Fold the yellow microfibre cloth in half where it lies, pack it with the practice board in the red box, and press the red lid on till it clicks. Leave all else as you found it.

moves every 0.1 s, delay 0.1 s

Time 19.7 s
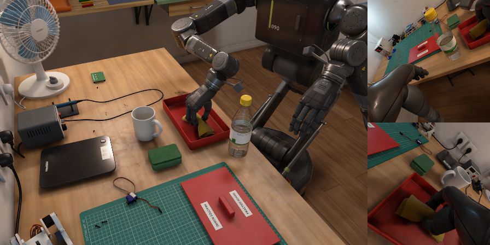C540 R513668444499600499412498452013t515530625i524557626m506558626r490541565l478539559e501621529 L591644416500600500575500566096t515512623i521394624m504394625r487393622l472396602e662653430

R500495501t500476499i500530499m500528499r500500501
R500495501m500520498
R500492501m500510499
R500481501t500497500
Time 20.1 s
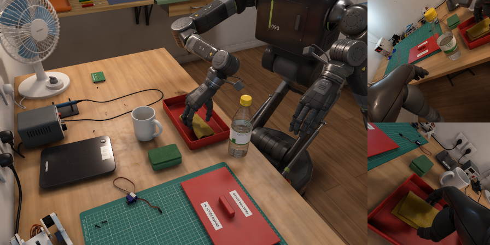C540 R513666444499600499412498452066t515506624i524588626m507587625r490541565l478539559e501620528 L591644416500600500575500566096t515512623i521394624m504394625r487393622l472396602e662653430

R499471504
R492467515e489483511
R483471528500501500500e483484524
R475480540e480489538
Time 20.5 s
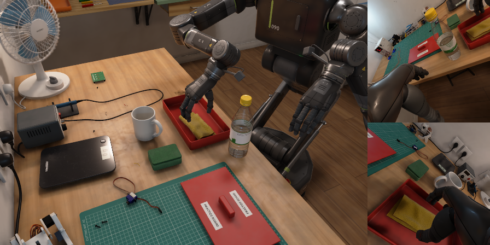C540 R511655447498600499412498452070t515504624i524590625m507589626r490541566l478539559e497614533 L591644415500600500575500566096t515512623i521394624m504394625r487393622l472396602e662652430

R471491548500502500500e481495548
R469495550
R469496550500502500500
R468496550
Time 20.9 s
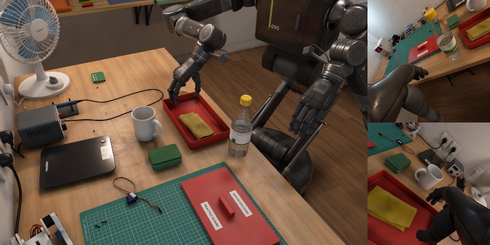C540 R499651466498600498411498454070t515504624i524590625m507589626r490541566l478539559e490612554 L591644416500600500575500566096t515512623i521394624m504394625r487393622l472396602e662653430

R466496549501502500500e494490558
R464497547e498488556
R462498544500502500500e503490552
R459499542e506490550
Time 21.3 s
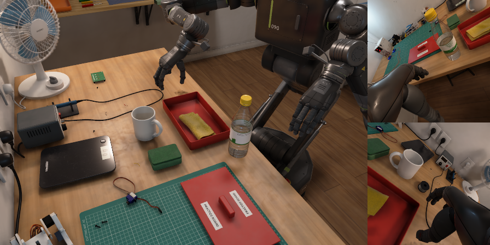C540 R484650486498600499410498456070t515504624i524590625m507589626r490541566l478539559e490608577 L591643416500600500575500566096t515512623i521394624m504394625r487393622l472396602e662652430

R457500540500502500500e508489546
R455500537
R453501534500502500500
R450503531
